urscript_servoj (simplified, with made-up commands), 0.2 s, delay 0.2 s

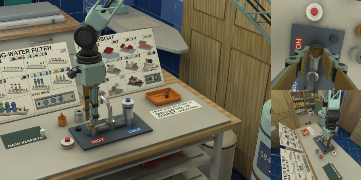R joints 35 41 104 0 35 -34, 659 -444 101, 0 0 -100, -2 -100 0, 35. Torso joints 151. Camera 1171 810 886, -44 -78 -44, -87 49 1
servoj([0.6149, 0.7196, 1.8097, 0.0000, 0.6094, -0.5990])
rq_move(204)
set_torso([0.151])

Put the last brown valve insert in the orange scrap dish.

servoj([0.6160, 0.7204, 1.8087, -0.0002, 0.6098, -0.6000])
rq_move(252)
